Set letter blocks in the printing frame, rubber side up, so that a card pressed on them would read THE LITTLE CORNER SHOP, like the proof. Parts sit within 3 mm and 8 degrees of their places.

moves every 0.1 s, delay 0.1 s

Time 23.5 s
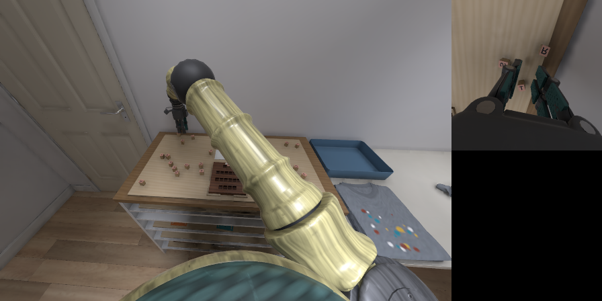C541 R431635453501600499512501599030e482534351 E478541

R486518514
R494513506
R498505502
hold
hold
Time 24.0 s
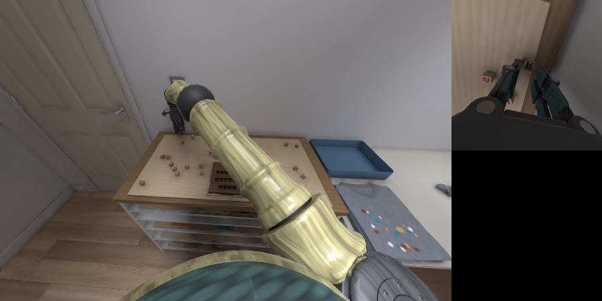C541 R425640458500600500513500599030e481551356 E478541

R499506500500501500500
R499512500500503500500
R500512500
R500506500500501500470
R500502500
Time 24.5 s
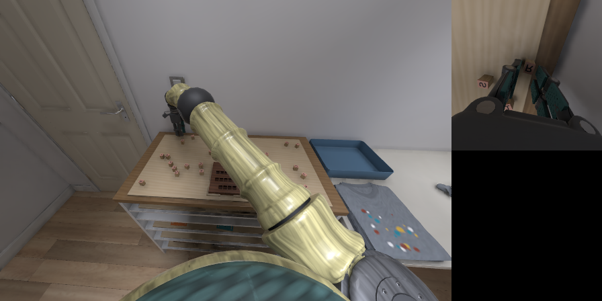C541 R425644458500600500515500599030e480553357 E478541

hold
hold
R500498499
R501486498500499500500
R504473495500497500500
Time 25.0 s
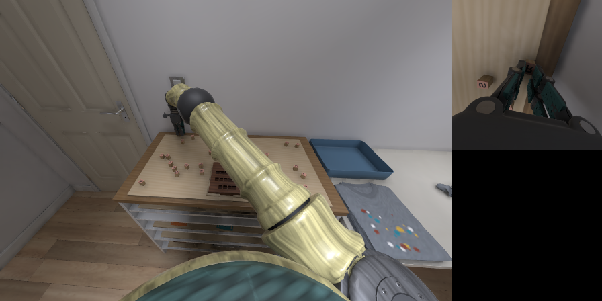C541 R425644458500600500515500599016e480554357 E478541

R510465485500492500500
R517467475500487500500
R525478464500482500500
R531492456500478500500
R535499451499475499500
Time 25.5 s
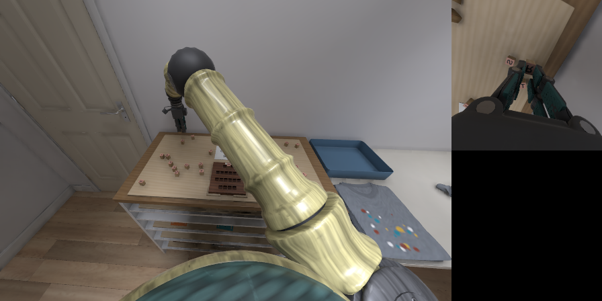C541 R434630446499600501493499600016e482528349 E478541

R536499450499474499500
R536499449499474500500e528452482
R536499450499474500500e532457484
R537500450499473499500e533460485
R536500449499473499500
